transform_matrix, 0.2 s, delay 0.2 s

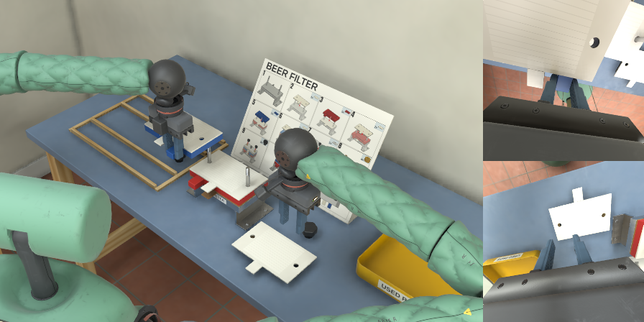R 519 -304 154, 0 0 -100, 42 91 0, 36. L 643 34 187, -1 0 -100, -42 -91 0, 25. Camera -459 -528 1145, 73 26 -63, 32 -95 -1
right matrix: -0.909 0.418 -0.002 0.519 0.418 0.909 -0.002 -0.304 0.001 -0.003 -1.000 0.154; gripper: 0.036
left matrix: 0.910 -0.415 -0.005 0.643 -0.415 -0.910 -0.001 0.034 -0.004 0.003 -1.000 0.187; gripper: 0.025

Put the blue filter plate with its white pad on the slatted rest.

right matrix: -0.909 0.418 -0.003 0.519 0.418 0.909 -0.002 -0.304 0.002 -0.003 -1.000 0.154
left matrix: 0.910 -0.416 0.002 0.660 -0.416 -0.910 0.003 0.116 0.001 -0.004 -1.000 0.141; gripper: 0.014
